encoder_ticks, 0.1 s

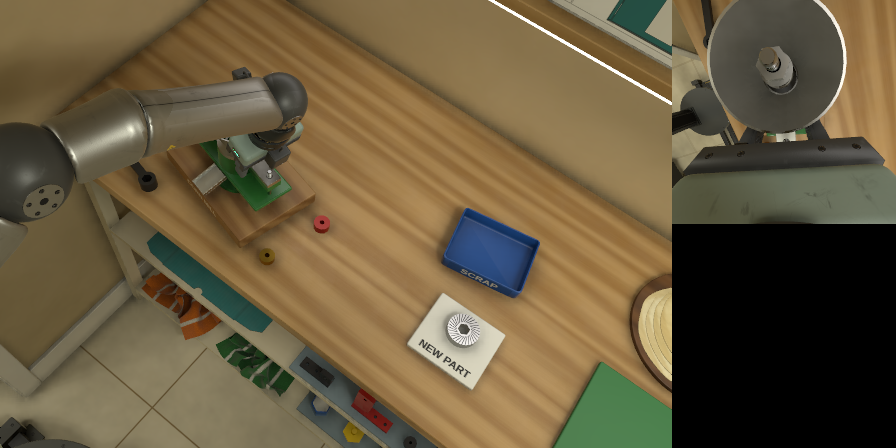R joints 7 52 -5 66 22 63 -96, 703 -52 127, 6 25 -97, 97 -24 0, 50. Torso joints 578. Base. Camera 228 -472 1052, 44 23 -87, 60 -79 10
2125,2636,1989,2796,2293,2770,956,50,578,0,0,2048

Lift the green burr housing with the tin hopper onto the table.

2124,2640,1991,2801,2294,2759,956,50,578,0,0,2048
